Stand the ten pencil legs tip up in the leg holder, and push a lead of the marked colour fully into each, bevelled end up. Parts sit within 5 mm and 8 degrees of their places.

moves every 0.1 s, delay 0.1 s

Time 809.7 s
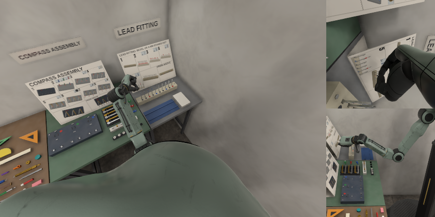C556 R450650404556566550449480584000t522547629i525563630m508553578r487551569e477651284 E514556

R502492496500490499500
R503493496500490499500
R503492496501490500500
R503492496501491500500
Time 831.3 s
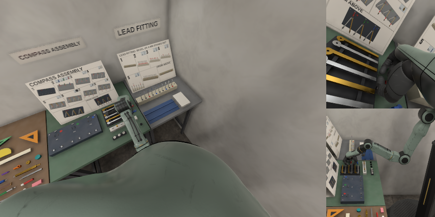C556 R425680374494599510468489594000t522542628i524570631m508552590r487548580e484657273 E514556

Rt501500501i500498500
Rt500504501i500495500
Ri500495500
Ri501495500
Rt501503501i501496500
Rt501503501
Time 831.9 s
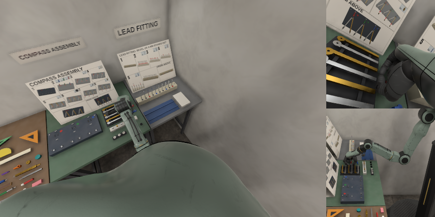C556 R425680374494599510468489594000t521546628i525565631m508552590r487548580e484657273 E514556

Rt501503500
Rt501500499i500498499
Rt501502499i500496498m500500497r500501497
Rt501502499m500499496r500500496
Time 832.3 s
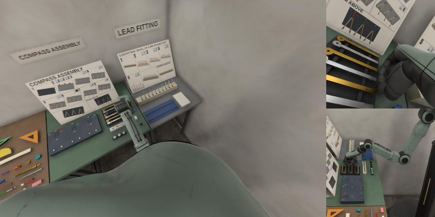C556 R425680374494599510468489594000t522548628i525564631m508552590r487548580e484657273 E514556

R500503499t501503499m500500496
Rm500500496r500500497
R500502499m500500496r500500497
R500501499
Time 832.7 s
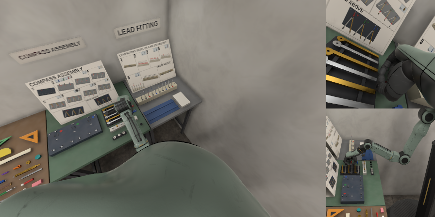C556 R425680374494599510468489594000t522547628i525563631m508552585r487548575e484657273 E514556

R500500500i501496498m500500496r500501497
R500499500
R500498500m500501497r500501497
R500497500m500501498r500501498
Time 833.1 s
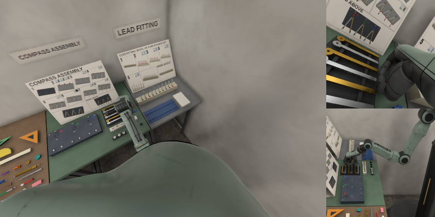C556 R425680374494599510468489594000t522547628i525563631m508552580r487549572e484657273 E514556

R501496500
R501495501
R502493501
R503492501
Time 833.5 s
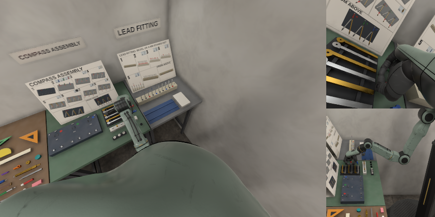C556 R425679374494599510468489594000t522547628i525563631m508553578r487550570e483657273 E514556

R503492502
R503492502
R501495501
R500498500
